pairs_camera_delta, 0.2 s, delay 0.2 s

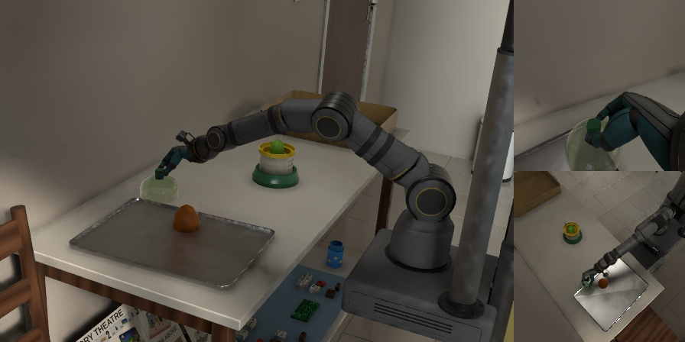R -249 4 1707, -70 70 11, -24 -38 89, 9, tips 12 23 104, 14 52 105, 5 37 56. Base. Camera 782, 6 -92 -38

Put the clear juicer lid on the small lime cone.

position x=+93 y=-58 z=+58 rotation rx=+0.0 ry=-0.2 rz=-0.2 grip=-9 thumb thumb_x=+2 thumb_y=+17 thumb_z=-5 index index_x=+2 index_y=-15 index_z=-5 middle middle_x=+0 middle_y=+1 middle_z=-3 | base forward=+0 left=+0 turn_left=+0.0
